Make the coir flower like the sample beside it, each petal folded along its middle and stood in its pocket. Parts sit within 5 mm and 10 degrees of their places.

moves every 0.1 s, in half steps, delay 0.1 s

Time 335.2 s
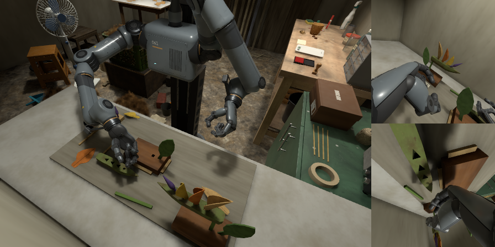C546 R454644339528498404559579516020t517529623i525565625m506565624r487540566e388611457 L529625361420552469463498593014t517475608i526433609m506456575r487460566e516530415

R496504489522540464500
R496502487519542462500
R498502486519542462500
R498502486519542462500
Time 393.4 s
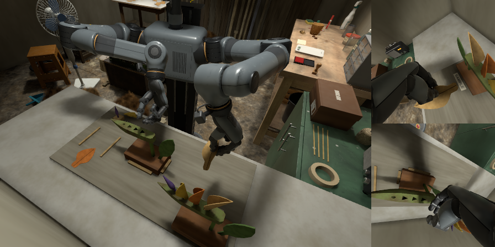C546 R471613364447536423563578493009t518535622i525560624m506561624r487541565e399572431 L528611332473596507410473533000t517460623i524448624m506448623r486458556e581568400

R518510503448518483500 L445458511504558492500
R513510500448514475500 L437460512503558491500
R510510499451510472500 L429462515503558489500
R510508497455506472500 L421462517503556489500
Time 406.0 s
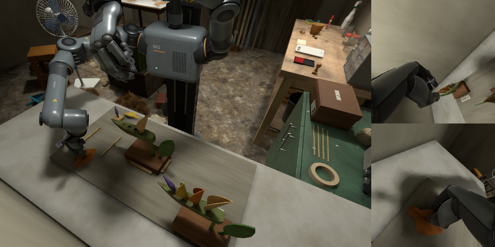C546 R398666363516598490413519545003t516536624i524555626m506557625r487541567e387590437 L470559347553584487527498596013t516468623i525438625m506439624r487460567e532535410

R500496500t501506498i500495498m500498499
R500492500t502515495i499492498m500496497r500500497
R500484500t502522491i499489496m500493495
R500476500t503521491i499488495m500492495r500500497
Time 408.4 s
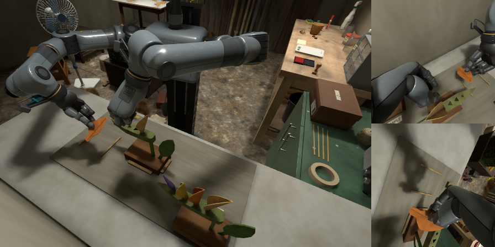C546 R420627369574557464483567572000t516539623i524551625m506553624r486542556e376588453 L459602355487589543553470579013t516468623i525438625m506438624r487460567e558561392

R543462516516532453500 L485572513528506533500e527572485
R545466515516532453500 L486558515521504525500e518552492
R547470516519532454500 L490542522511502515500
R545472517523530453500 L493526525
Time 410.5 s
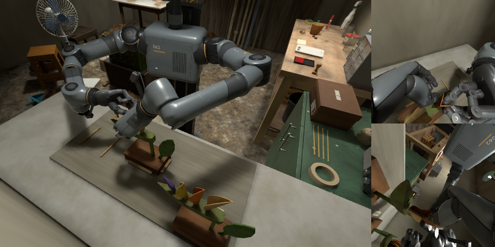C546 R458616371572512431570498572000t516540623i524551625m506553624r486543556e372610465 L455618361470574560564469570014t517468623i525438625m506438624r487460567e565579389

R500512500493506492500
R500510500494504496500 L500500500
R500510500
R502510499
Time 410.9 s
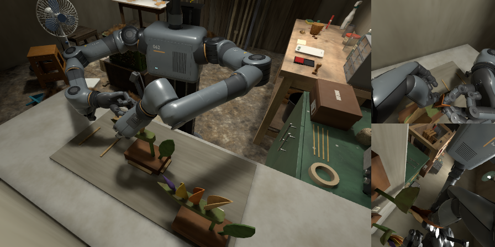C546 R458618371569505428572497569000t516540623i524551625m506553624r486542556e372613468 L455618361470574560564469570014t517468623i525438625m506438624r487460567e565579389

R502510499
R500510500
R500510500
R500510500
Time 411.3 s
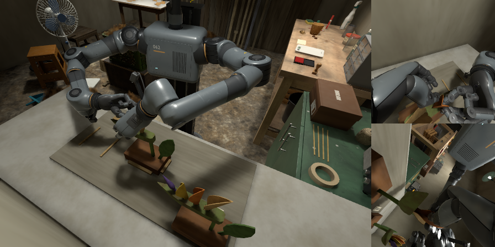C546 R458620371569504428573498569000t516540623i524551625m506553624r486542556e372614468 L455618361470574560564469570014t517468623i525438625m506438624r487460567e565579389

R500510500
R500510500
R500510500
R500508500
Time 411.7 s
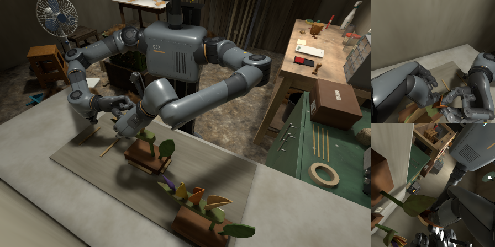C546 R458622371569504428573498569000t516540623i524551625m506553624r486542556e372615468 L455618361470574560564469570014t517468623i525438625m506438624r487460567e565579389

R499506503
R500500500t505521491i499486494
hold
hold
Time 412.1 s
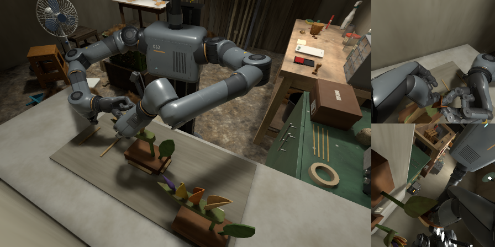C546 R458623371569504428573498569000t516540623i524551625m506553624r486542556e372616468 L455618361470574560564469571014t517468623i525438625m506438624r487460567e565579389

hold
hold
hold
Rt503515495i499490496m500495498
Rt501504499i500497499m500498499 L499500498
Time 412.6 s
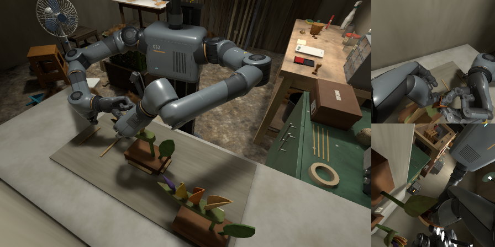C546 R458623371569504428573498569000t516540623i524552625m506553624r486542556e372616468 L455618361470574560564469570014t517468623i525438625m506438624r487460567e565579389

R499500503t500499500i500501500m500501500 L496500495
Rt500499500i500502500m500501500 L494500494
R499500503t500499500i500503501m500502500 L494500494
R497500503t500498500i500503500m500502500 L493500492
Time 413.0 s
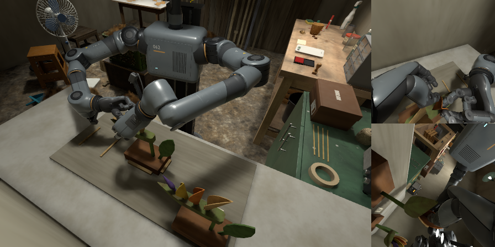C546 R458623371569504428573498569000t516537623i524554626m506555624r486542556e372616468 L454618360470574560564469570014t517469623i525438625m506438624r487460567e564579388

R493500511t501494500i501507500m500506500r500499502 L493500492
R488500516i501508499r500499505
R486498521t501497500i501506499m500504500r500498506 L497498499
R485498524i500503499m500502500r500499506
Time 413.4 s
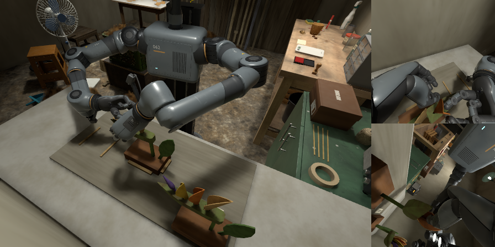C546 R456623374569504427573498569011t517532623i525561626m506560624r487541560e371615470 L453618358470574560564469570014t517469623i525438625m506438624r487460567e562579388

R487500519i500500499r500499505
R492500513
Rr500500502
hold
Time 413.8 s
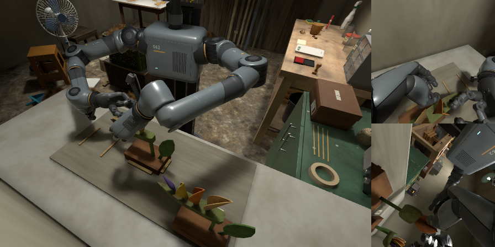C546 R454623378569504427573498569013t517532623i525562625m506561624r487540566e370614475 L452618358470574560564469570014t517469623i525438625m506438624r487460567e562579388

hold
R493508519505496509500t500494500i501506500m500506500
R487518538511492522500t500488500i501511500m500512500
R483526558517488532500t500484500i501515500m500515500
R481532571520486542500t500489500
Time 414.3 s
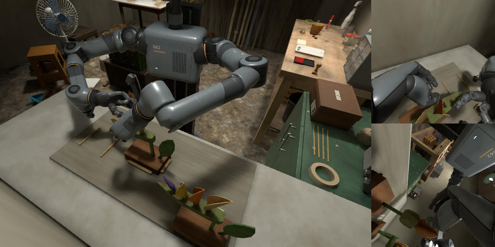C546 R452625382570512430571500571024t517527623i525567625m506567624r487540566e368610477 L452618358470574560564469570014t517469623i525438625m506438624r487460567e562579388

R477536579524484549500
R476540583525482553500
R477542585525482553500
R479542585527482552500
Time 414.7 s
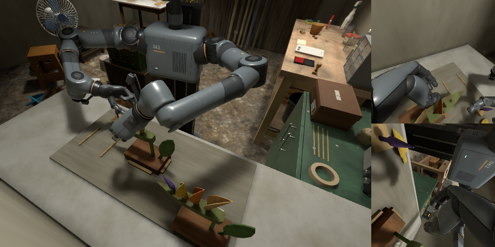C546 R447634399567547442561511579045t517516623i526578625m506578624r487540566e366595483 L452618358470574560564469570014t517469623i525438625m506438624r487460567e562579388

R479542585527482552500
R478542583527480552500
R482542580527482550500
R484540574524484547500
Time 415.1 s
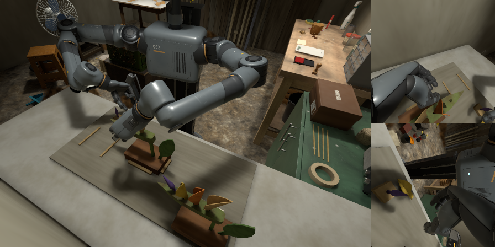C546 R442644418548579462544515588045t517516623i526578625m506578624r487540566e366588485 L452618358470574560564469570014t517469623i525438625m506438624r487460567e562579388

R485534566520486542500
R487530552517488534500
R493532532513492521500
R497532511507496508500
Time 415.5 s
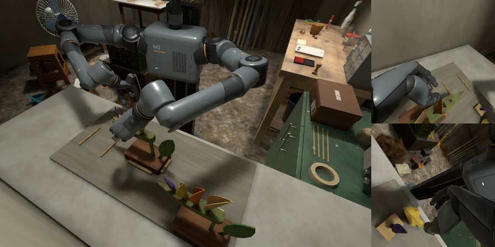C546 R437653432523595479531514594045t517516623i526578625m506578624r487540566e367588481 L452618358470574560564469570014t517469623i525438625m506438624r487460567e562579388

R501520502503498503500
hold
hold
hold
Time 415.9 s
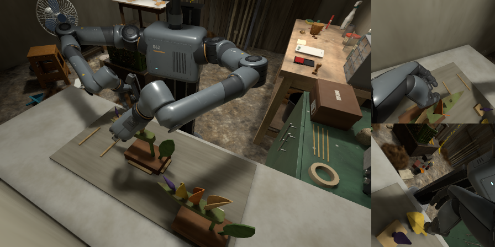C546 R437657434519597482528512595045t517516623i526578625m506578624r487540566e367590478 L452618358470574560564469570014t517469623i525438625m506438624r487460567e562579388

hold
R498504494509500495500
R497508490520500491500e504514473
R498514486530500488500
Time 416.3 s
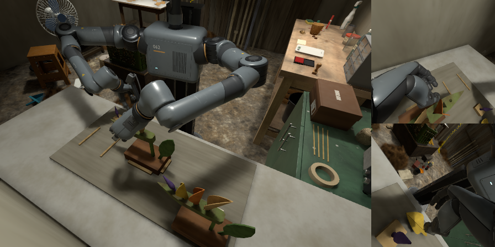C546 R437658434521597485528509595045t517516623i526578625m506578624r487540566e367591477 L453618358470574560564469570014t517469623i525438625m506438624r487460567e562579388

R497518484534500487500
R496526489529500491500
R498532492517500494500
R501530497508500498500
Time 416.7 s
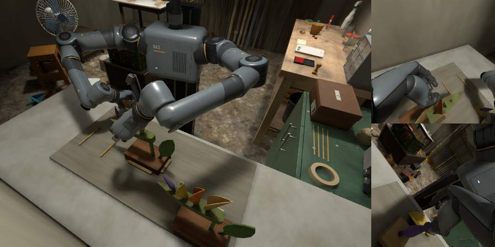C546 R436662432529595507528485595045t517516623i526578625m506578624r487540566e369597469 L452618358470574560564469571014t517469623i525438625m506438624r487460567e562579388

R500524500
R500514500
R500504500500500500500
R501496502
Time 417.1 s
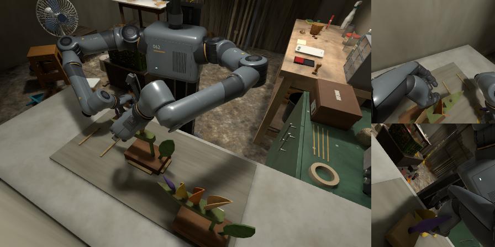C546 R436667431530595510528481594045t517516623i526578625m506578624r487540566e370601467 L453618358470574560564469571014t517469623i525438625m506438624r487460567e562579388

R501490502
R502484499
R500484500
R500490500
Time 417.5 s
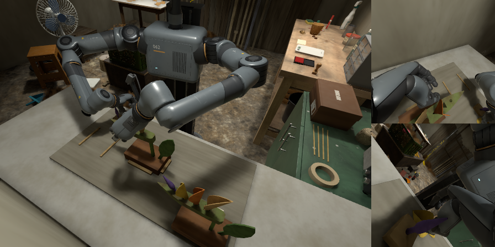C546 R436665431530595510528481594045t517516623i526578625m506578624r487540566e369600467 L452618358470574560564469570014t517469623i525438625m506438624r487460567e562579388

R500496500
hold
hold
R501500504489500504500t500506500i499495500m500495500
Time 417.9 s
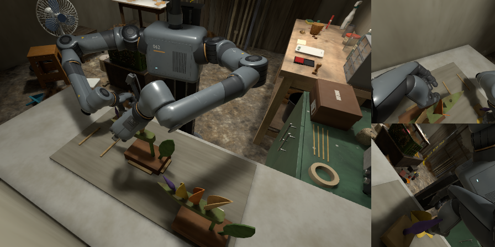C546 R436663431530595510528481594045t517516623i526578625m506578624r487540566e369599467 L452618358470574560564469570014t517469623i525438625m506438624r487460567e562579388

R502500506478500509500t500511500i499489500m500489500
R502500508472500511500t500511500i499488500m500488500
R501502510471498509500t500504500i500498500m500498500
R501506508475498508500t500499500i500499500m500499500
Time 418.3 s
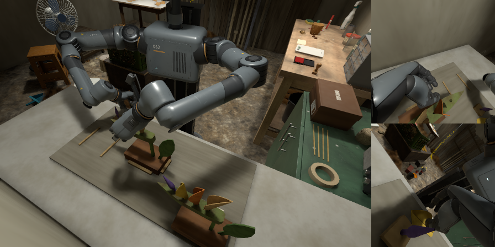C546 R436664432524597494528499596024t517526623i525567625m506567625r487540566e368596471 L453618358470574560564469570014t517469623i525438625m506438624r487460567e562579388

R501510504480500509500t500500501
R500512500487500506500t501507499i500494499m500494499r500500499
R499514498t500502500i500498500m500498500r500500501
R499510496t500505499i500498500m500498500r500500501
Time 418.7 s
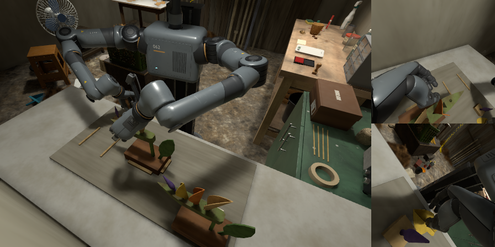C546 R436666432519597482527512595020t517529623i525565624m506565624r487540566e367593475 L452618358470574560564469570014t517469623i525438625m506438624r487460567e562579388

R498504494t501511497i500496499m500496498r500500498
Rt500499500i500499500m500500501r500500499
Ri500501501m500501501r500500501
Ri500502501r500500501
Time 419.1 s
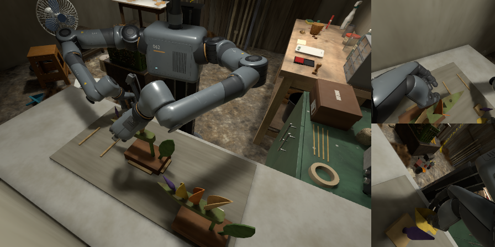C546 R436667431519597482527512595014t517533622i525563624m506564624r487540566e367594475 L452618358470574560564469570014t517469623i525438625m506438624r487460567e562579388

Rm500501500
Rt500502501i500496500m500497500
Rt500504501i499494500m500495500
Rt500505500i499494500m500495500
Rt500506500i499494500m500495500
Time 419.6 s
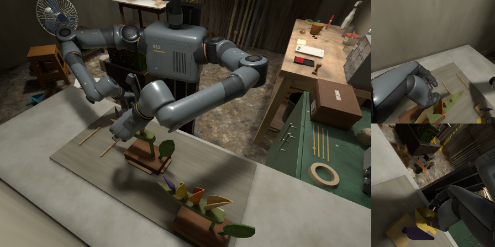C546 R436667431519597482527512595015t517530624i525562625m506562625r487540566e367594475 L452618358470574560564469570014t517469623i525438625m506438624r487460567e562579388

Rt500506500i499494500m500495500
Rt500505500i499493500m500494500
Rt500502499m500494499
Rt500506498i500496498m500498499
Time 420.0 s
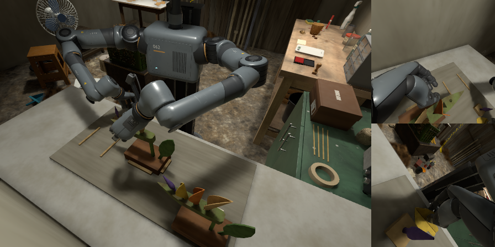C546 R436667431519597482527512595003t517536624i524555626m506556625r487540566e367594475 L452618358470574560564469570014t517469623i525438625m506438624r487460567e562579388

Rt501515495i499493496m500496497r500500498
Rt503523491i499491495m500494496r500500497
R500500500t503522491i499490496m500492496r500500497
R500496500m500492496r500500497
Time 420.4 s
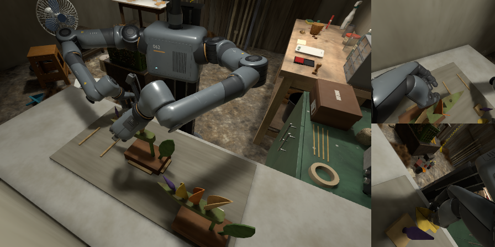C546 R436667431519597482527512595000t516539623i524552624m506554624r487540565e367594475 L452618358470574560564469570014t517469623i525438625m506438624r487460567e562579388

R500492500i499489495r500500497
R500484500r500500497
R501476502r500500497
R503478501
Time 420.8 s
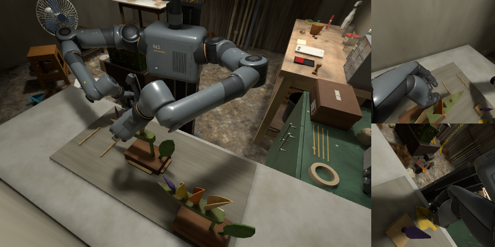C546 R436665431519597482527512595000t516540623i524552624m506553623r487540561e367593475 L452618358470574560564469570014t517469623i525438625m506438624r487460567e562579388

R502484499t504520492i499490496r500501498
R500492500
hold
Rr500501498
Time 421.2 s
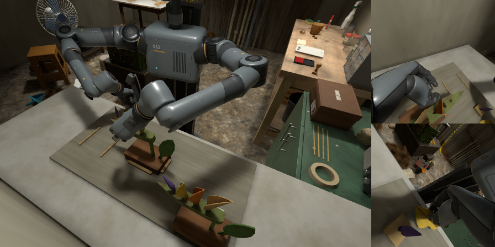C546 R436661431519597482527512595000t517540623i524552624m506553623r487541558e367592475 L452618358470574560564469570014t517469623i525438625m506438624r487460567e562579388

hold
R500498500502502499500
R501488497510508497500
R503476497518514496500
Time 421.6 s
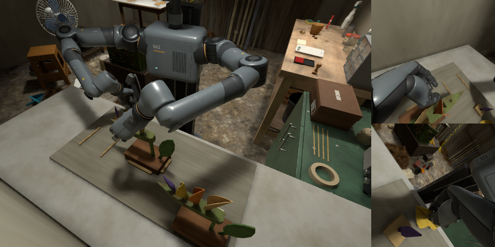C546 R436661431519597483529511595000t517540623i524552624m506553623r487542556e367592476 L452618358470574560564469570014t517469623i525438625m506438624r487460567e562579388

R504466494527522493500
R503458491537528492500
R504456486541532491500
R503456484543534490500e504504486
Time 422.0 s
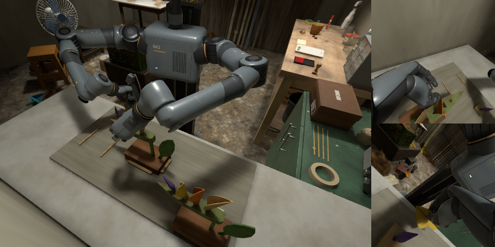C546 R437653430523597502545487588000t517540623i524552624m506553623r487542556e368593473 L452618358470574560564469570014t517469623i525438625m506438624r487460567e562579388

R503456482545536490500e500502487
R502456480545536490500
R500460479543536490500
R499462477543538490500
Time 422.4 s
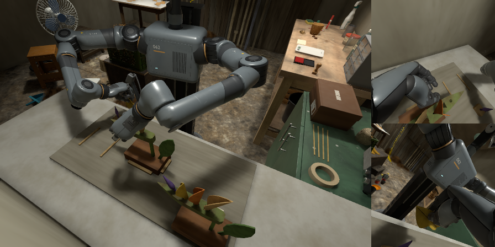C546 R438643427534590526564457564000t517540623i524552624m506553623r487542556e368594470 L453618358470574560564469571014t517469623i525438625m506438624r487460567e562579388

R499462477542538488500
R498464475542538488500 L500498500499500498500
R500466475542538488500 L500488500495494491500
R500468473541538489500 L498476501489490480500
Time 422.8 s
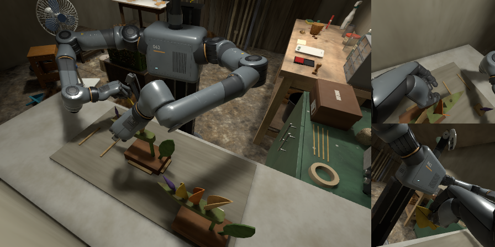C546 R439634422551576541573437526000t517540623i524552624m506553623r487542556e368596471 L453618358471575559563468571014t517469623i525438625m506438624r487460567e562579388

R497470472541538489500 L495468504486484469500
R495470472541538489500 L492466507481478462500
R495472470540538487500 L494464508476474459500
R495474466540538487500 L497462511473472456500
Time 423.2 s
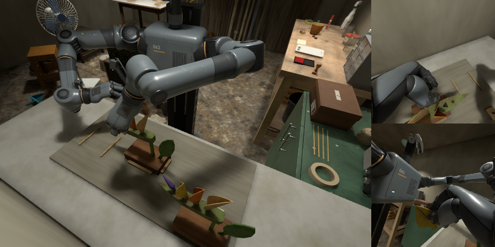C546 R439626416569557544569429484000t517540623i524552624m506553623r487542556e367596475 L452612358483587546544465583014t517469623i525438625m506438624r487460567e556567390

R497476463540538487500 L502460518473470456500
R496478461540540487500 L507456527472470459500e440422541
R495480459539540485500 L515448541470470459500
R493482458539540485500 L524444555469468464500
